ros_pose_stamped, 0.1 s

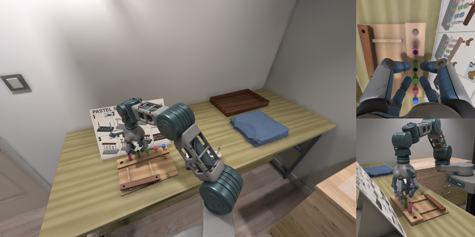R 605 184 100, 0 0 -100, 76 -65 0, 36, tips 0 -28 157, 28 0 157, 0 27 158, -28 0 157. Base. Camera 22 137 725, 75 -24 -61, -31 -95 0
pose: {position: {x: 0.6045, y: 0.1844, z: 0.1002}, orientation: {x: -0.909, y: -0.417, z: 0.001, w: 0.001}}
gripper: {position: 0.0360}
thumb: {thumb_x: 0.0000, thumb_y: -0.0278, thumb_z: 0.1573}
index: {index_x: 0.0276, index_y: 0.0000, index_z: 0.1573}
middle: {middle_x: 0.0000, middle_y: 0.0272, middle_z: 0.1575}
ring: {ring_x: -0.0277, ring_y: 0.0000, ring_z: 0.1573}
base: {forward: 0.0000, left: 0.0000, turn_left: 0.000}

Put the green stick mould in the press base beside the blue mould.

pose: {position: {x: 0.6046, y: 0.1842, z: 0.0841}, orientation: {x: -0.909, y: -0.417, z: 0.001, w: 0.001}}
gripper: {position: 0.0359}
thumb: {thumb_x: 0.0000, thumb_y: -0.0279, thumb_z: 0.1575}
index: {index_x: 0.0274, index_y: 0.0000, index_z: 0.1573}
middle: {middle_x: 0.0000, middle_y: 0.0277, middle_z: 0.1575}
ring: {ring_x: -0.0275, ring_y: 0.0000, ring_z: 0.1573}
base: {forward: 0.0002, left: 0.0000, turn_left: 0.000}
